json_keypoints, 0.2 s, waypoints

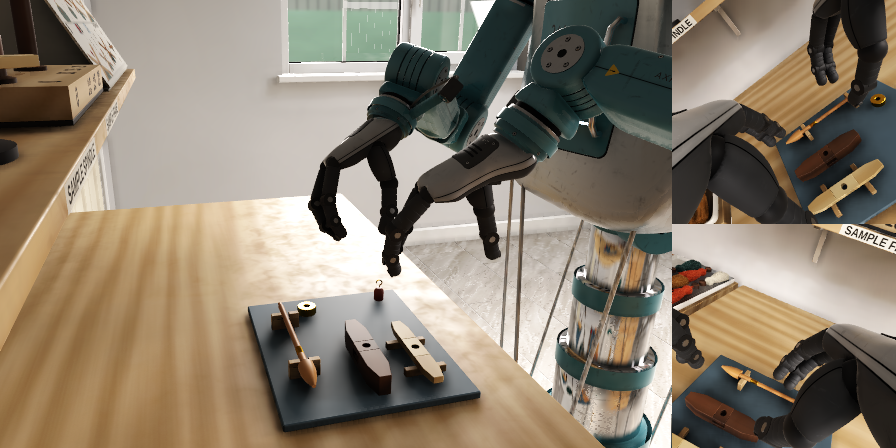R 423 70 157, -3 42 -91, 100 8 0, 42, tips 15 18 124, 23 76 125, 6 75 125. L 355 168 154, 1 -14 -99, -100 -8 0, 96, tips 15 12 123, 24 -105 124, 6 -106 125. Base. Camera 582 716 388, -18 -93 -33, -98 19 1
{"right": {"points": [426.8, 19.4, 265.6, 391.8, 67.0, 156.7, 453.7, 72.1, 156.7], "thumb": [15.3, 18.4, 124.0], "index": [23.4, 75.5, 125.3], "middle": [6.1, 75.4, 125.3]}, "left": {"points": [354.0, 184.9, 273.2, 297.6, 163.5, 154.4, 413.2, 172.9, 154.4], "thumb": [15.1, 12.0, 123.1], "index": [23.8, -105.4, 124.3], "middle": [6.0, -106.1, 125.3]}, "base": [0.0, 0.0, 0.000]}

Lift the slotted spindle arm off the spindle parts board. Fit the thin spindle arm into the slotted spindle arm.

{"right": {"points": [427.9, 23.2, 253.5, 391.0, 70.9, 144.7, 456.5, 76.3, 144.7], "thumb": [15.3, 15.4, 124.0], "index": [23.4, 77.6, 125.3], "middle": [6.1, 78.4, 125.3]}, "left": {"points": [356.0, 182.0, 262.2, 299.6, 160.5, 143.4, 415.2, 169.9, 143.4], "thumb": [15.1, 10.0, 124.1], "index": [23.8, -99.4, 125.3], "middle": [6.0, -103.2, 125.3]}}
